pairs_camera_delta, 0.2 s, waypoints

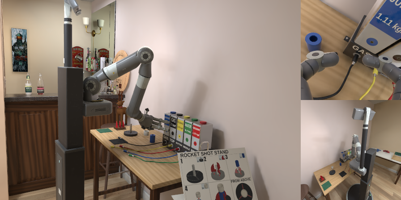R 45 218 1767, 60 50 62, 77 -17 -62, 40, tips 0 -33 158, 30 123 159, 0 30 160, -30 122 159. Base. Camera 622, 5 -99 -15

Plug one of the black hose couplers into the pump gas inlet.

position x=-13 y=-21 z=+5 rotation rx=-0.4 ry=-8.9 rz=+5.2 grip=+1 thumb thumb_x=+0 thumb_y=+0 thumb_z=+0 index index_x=+0 index_y=+1 index_z=-1 middle middle_x=+0 middle_y=+0 middle_z=+0 ring ring_x=+0 ring_y=+3 ring_z=-2 | base forward=+0 left=+0 turn_left=+0.0
